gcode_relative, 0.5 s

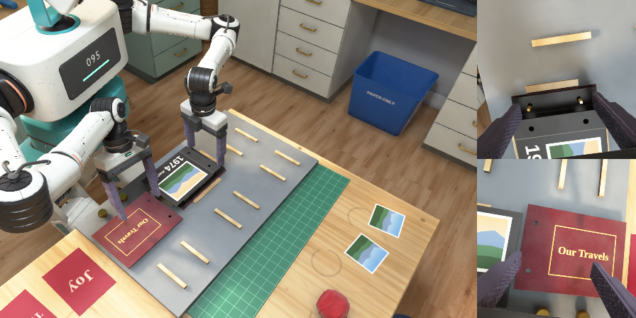R 329 -156 75, 27 -19 -94, -26 -96 12, 102. L 398 84 64, 0 0 -100, 97 -26 0, 104. Base. Camera 774 -610 880, -25 64 -73, 92 39 3

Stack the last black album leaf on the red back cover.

T1 G91 G1 X1.0 Y5.7 Z0.5 A0.0 B0.0 C0.0 S103.4
T2 G91 G1 X0.5 Y5.9 Z0.4
